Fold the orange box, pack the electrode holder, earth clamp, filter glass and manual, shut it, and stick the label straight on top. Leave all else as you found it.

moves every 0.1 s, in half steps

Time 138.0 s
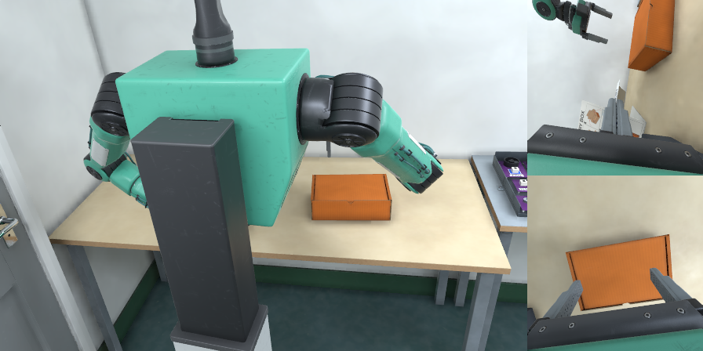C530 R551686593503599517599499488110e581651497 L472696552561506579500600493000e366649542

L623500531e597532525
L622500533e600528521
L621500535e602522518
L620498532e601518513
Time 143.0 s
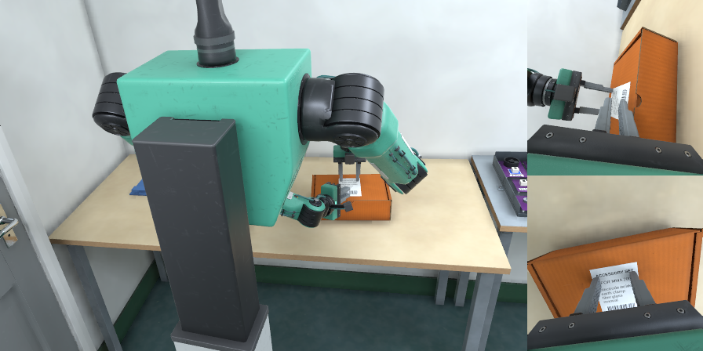C530 R553712593500600500599500487047e573654501 L547707567562519576497597478012e427662541

R491490451 L406484498500500500500e414490528
R493508453 L398482501e406486527
R495522471 L397482505e404484522
R498528489 L401484504e408482517
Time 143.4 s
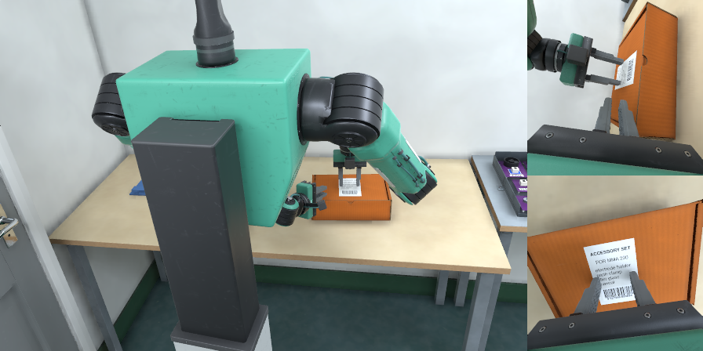C530 R551712584500600500599500486047e576657494 L527704567562520576497597477012e408659546

R499518497 L421486503e427484511
R499508497 L444490502e449488506
R499508497 L472494501
R499506497 L491498501
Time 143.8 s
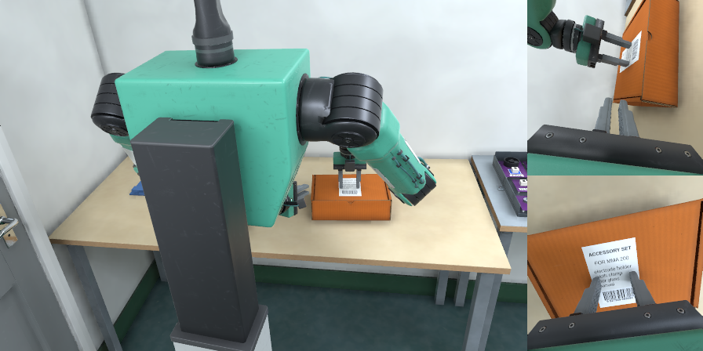C530 R551714584500600501599500486047e576657493 L514702567562519576497597478012e396656548

R499496497
R497486495
R496476480
R493476459
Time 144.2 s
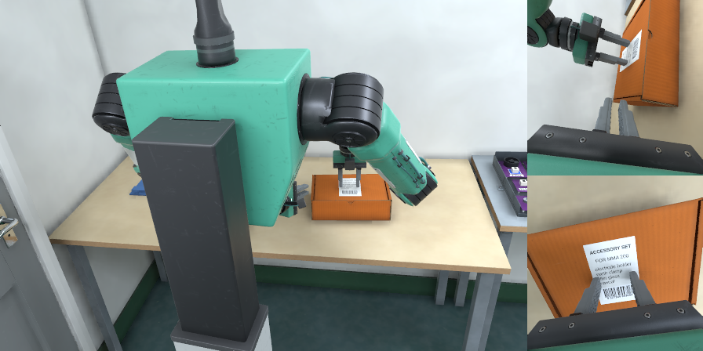C530 R551712584500600500599500486047e577657492 L514702568562519576497597478012e396657548

R492492449
R493508453
R497522472
R499528489
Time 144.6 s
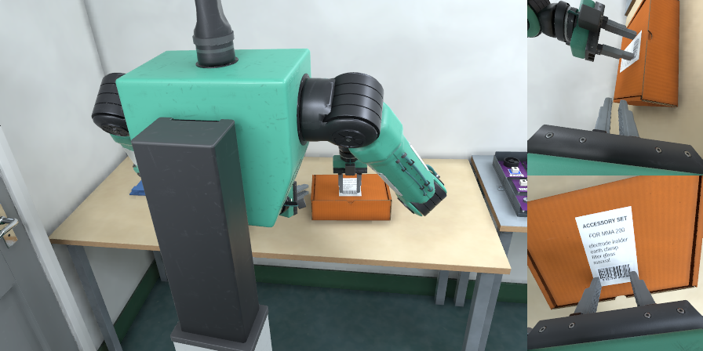C530 R550712574500600500599500486047e580660485 L514702568562519576497597478012e396657548

R498518499
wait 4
L500498500
hold
hold
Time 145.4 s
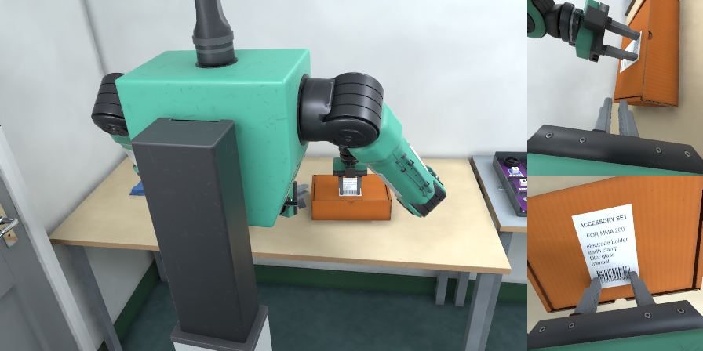C530 R550714574500600500599500486047e580660485 L515702568562519576497597478012e396656548

hold
R498488499498500499533 L500500500500500500540
R499464497500500500500 L500500500500500500540
R508432496504500499500 L498498499500500500540
R523414489509500499500e540478488 L497496497500500500530
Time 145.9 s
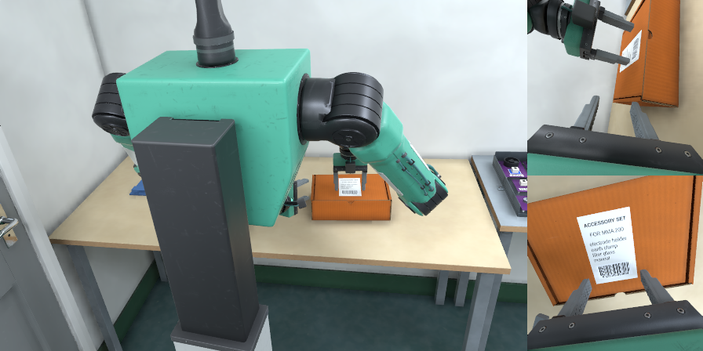C530 R550710574500600500599500486080e581659485 L515702568562519576497597478051e396657548

R542412481518500498500
R556422472524500498500
R561430470527500496500
R560434474525500496500
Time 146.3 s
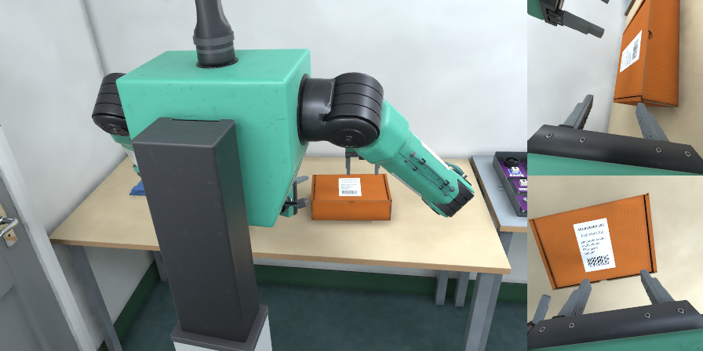C530 R561691569502599517599500486080e594655474 L515702568562519576497597478070e396657548

R547446480520500496500
R532462486513500498500
R515480492
hold
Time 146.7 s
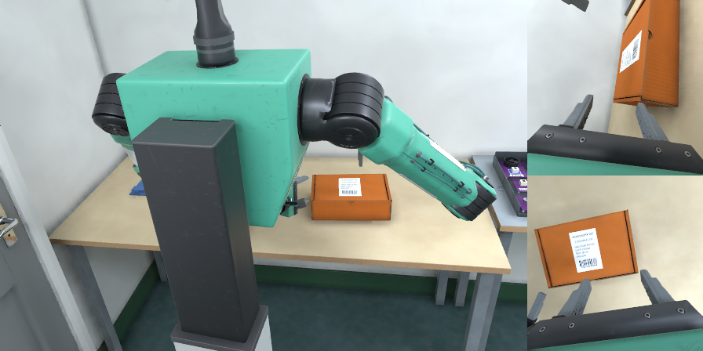C530 R569682566504596527599500486080e600651466 L515702568562520576497597478070e396657548

hold
hold
L499498497
hold
L499498496
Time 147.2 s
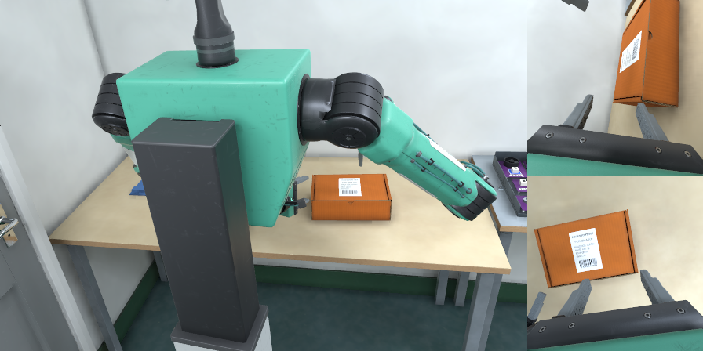C530 R569683566504596527599500486080e600651466 L515702568562520576497597478070e396657548

hold
R498500499
L496498499
hold
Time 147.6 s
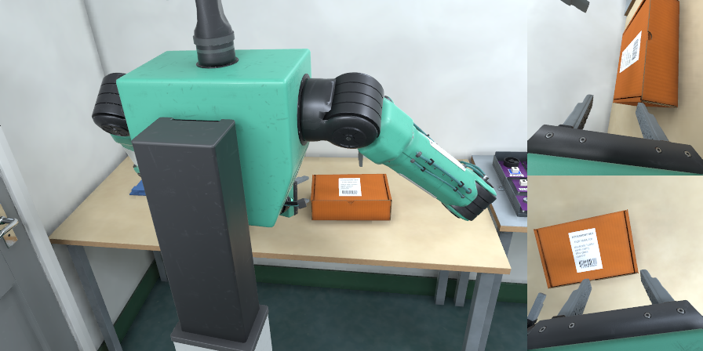C530 R569683566504596527599500486080e600651467 L515702568562520576497597478070e396657548

R497498497 L489492496
L475480494
L455464491
L436452489e439472511
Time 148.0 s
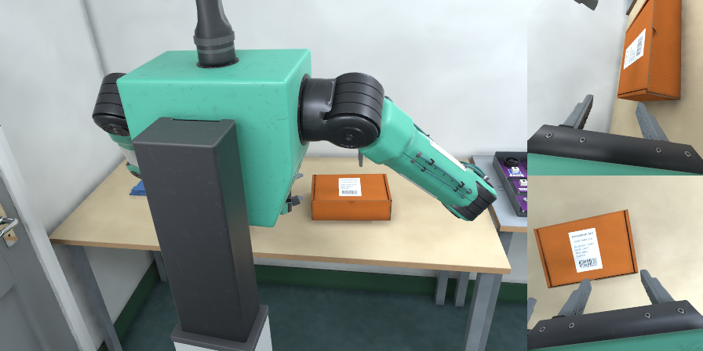C530 R569683566504596527599500486080e600651466 L510698567562520576497597478070e391655548

L425444485e429466510
L423442484e427464505
L435450486e436468502
L451462490e454476499
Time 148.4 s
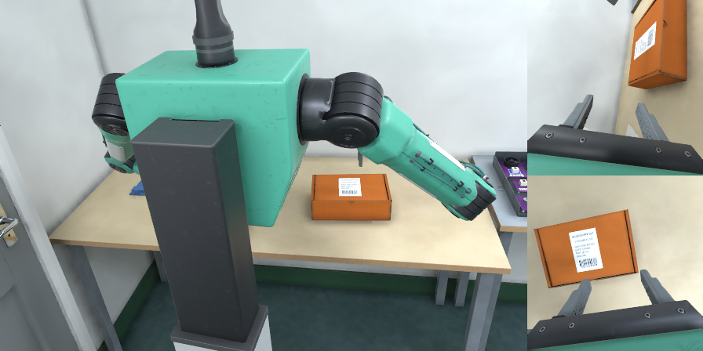C530 R569683566504596527599500486080e600651466 L494686564562520576497597478070e376648549

L471476492e473484499
L487488495
hold
hold
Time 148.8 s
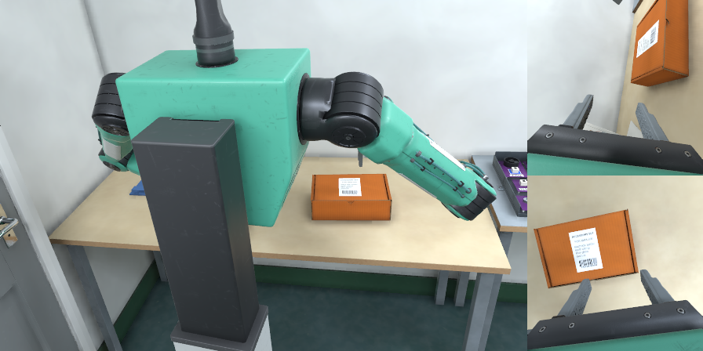C530 R569683566504596527599500486080e600651466 L491684563562520576497597478070e372646549

hold
hold
hold
hold
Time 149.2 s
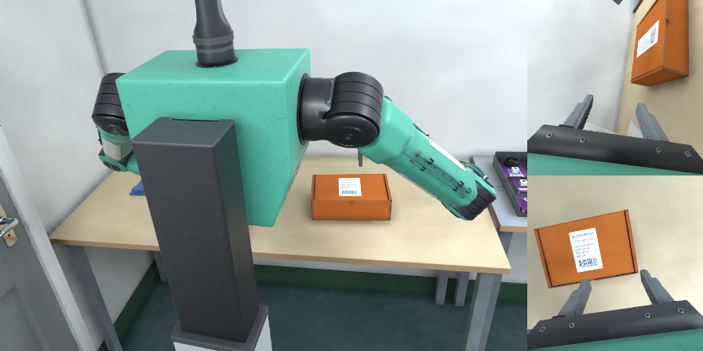C530 R569683566504596527599500486080e600651466 L491684563562519576497597478070e372646549

hold
hold
hold
hold
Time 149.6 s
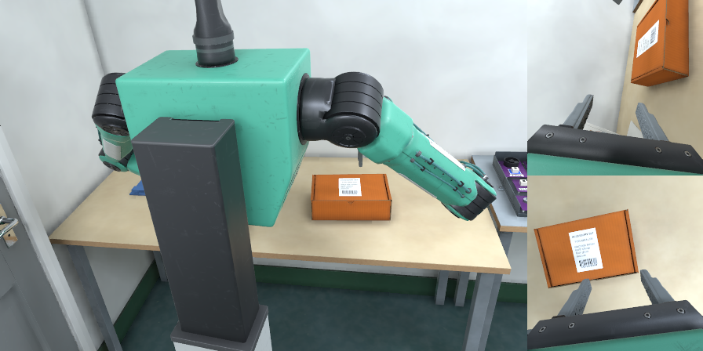C530 R569683566504596527599500486080e600651466 L491684563562519576497597478070e372646549

done
